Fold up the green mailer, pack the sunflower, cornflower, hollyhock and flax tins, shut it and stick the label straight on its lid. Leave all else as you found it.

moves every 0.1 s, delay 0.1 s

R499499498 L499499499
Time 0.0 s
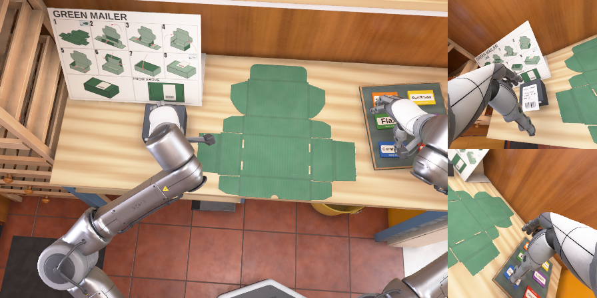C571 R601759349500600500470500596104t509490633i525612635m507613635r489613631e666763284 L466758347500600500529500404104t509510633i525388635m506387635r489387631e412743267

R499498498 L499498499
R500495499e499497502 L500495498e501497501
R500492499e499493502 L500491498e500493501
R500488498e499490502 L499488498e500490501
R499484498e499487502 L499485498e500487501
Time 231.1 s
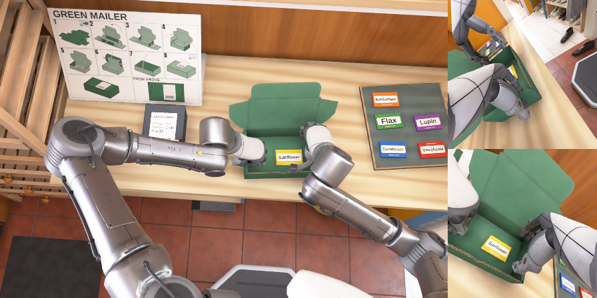C571 R558789346500600500499500600064t512511634i525591635m506591636r489591632e622772269 L514804340491600500400491498000t517465622i520445622m507452568r489453561e422706319

R552497500e537491483 Lt501477490
R552499502500501500500e536489483 Lt501477490
R552501502e534488482 Lt501478490
R552501502500502500500e532486481 Lt501478490
R552501502 Lt501478490
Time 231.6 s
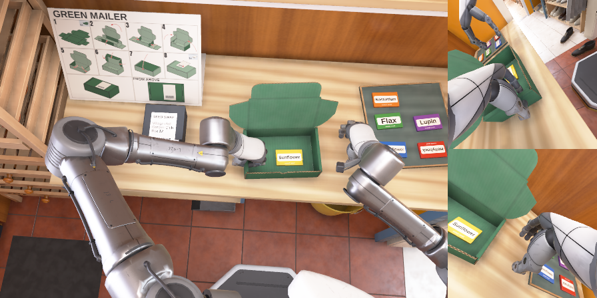C571 R586788346500600500500500600063t512511634i525591635m506591636r489591632e642767258 L515804340491600500400491498000t517465622i520445622m507452568r489453561e422706319

R552501502 Lt501477490
R552501503500501499500 Lt501477490
R552501503500502499500 Lt501478490
R552501503 Lt501478490
R545500502501501500500 Lt501478490
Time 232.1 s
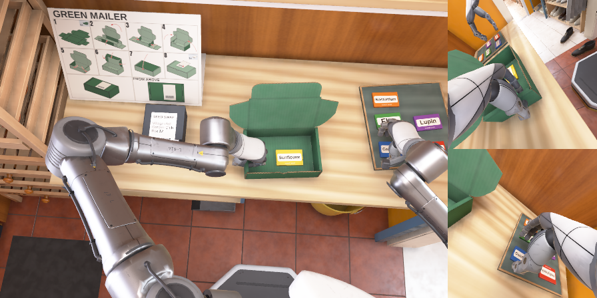C571 R614789348500600500502500600063t512511634i525591635m506591636r489591632e657759248 L515804340491600500400491498000t517465622i520445622m507452568r489453561e422706319

R525499500501501500500 Lt501477490
R507499499 Lt501477490
R499499499 Lt501478490
Lt501478490
Lt501478490
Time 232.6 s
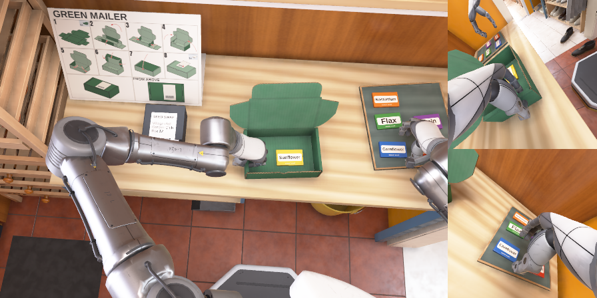C571 R626789348500600500503500600063t512511634i525591635m506591636r489591632e662754243 L515804340491600500400491498000t517465622i520445622m507452568r489453561e422706319

Lt501478490
Lt501477490
Lt501477490
Lt501478490
Lt501478490
Lt501478490
Lt501477490
R498508501 Lt501477490
R495520504 Lt501478490
R493527506 Lt500478490
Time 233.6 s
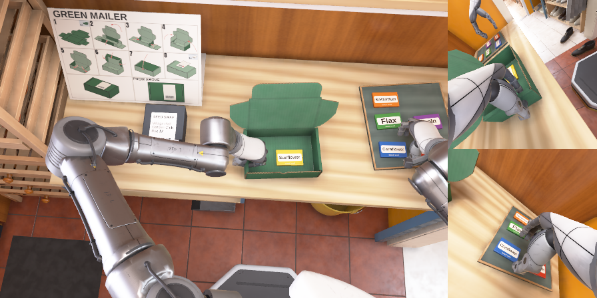C571 R626792349500600500503500600063t512511634i525591635m506591636r489591632e662755243 L515804340491600500400491498000t517465622i520445622m507452568r489453561e422706319

R493528508 Lt501478490
R494525506 Lt501477490
R497520503 Lt501477490
R499516500 Lt500478490
R499514499 Lt500478490
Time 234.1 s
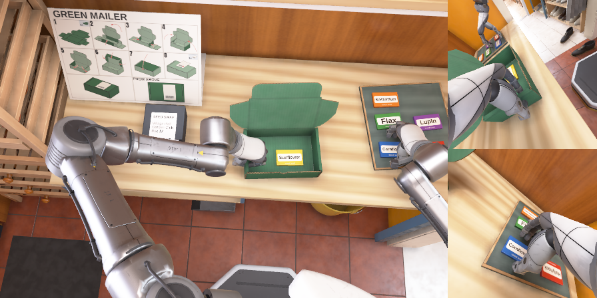C571 R623805352500600500503500600063t512511634i525591635m506591636r489591632e655761244 L515804340491600500400491498000t517465622i520445622m507452568r489453561e422706319

R499508499 Lt500478490
R500504499 Lt500477490
Lt500478490
Lt500478490
Ri500499500r500499500 Lt500478490
Rt501504500i500496500m500496500r500496500 Lt500477490
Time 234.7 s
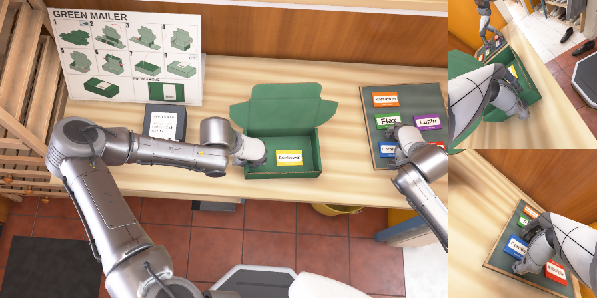C571 R623807353500600500503500600064t512510634i525591635m506590635r489591632e654762244 L515804340491600500400491498000t517465622i520445622m507452568r489453561e422706319

Rt501505500i500495500m500495500r500495500 Lt500477490
Ri500495500r500495500 Lt500477490
Ri500495500r500495500 Lt500478490
Ri500495500m500495500r500495500 Lt500478490
Rt500501500i500495500r500495500 Lt500478490
